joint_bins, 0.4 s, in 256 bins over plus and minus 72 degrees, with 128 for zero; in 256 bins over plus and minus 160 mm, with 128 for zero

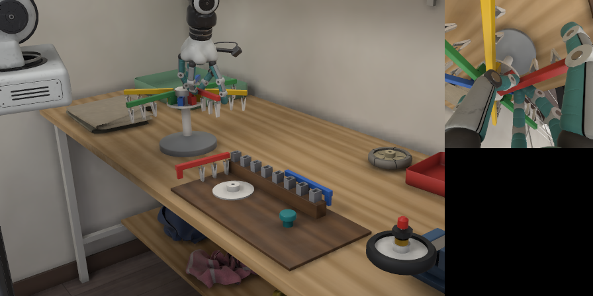R joints -14 31 113 21 38 163, 519 172 972, -6 22 -97, -97 -24 0, 8, tips 0 -12 146, 89 -29 145, 7 10 145, -7 10 145, -89 -29 145. Torso joints 770. Base. Camera 73 -1281 1387, 31 88 -36, 94 -35 -5

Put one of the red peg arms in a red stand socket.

128 130 128 129 126 127 0 128 128 128 128 128 128 128 128 127 127 127 128 128 128 128 128 128 128 128
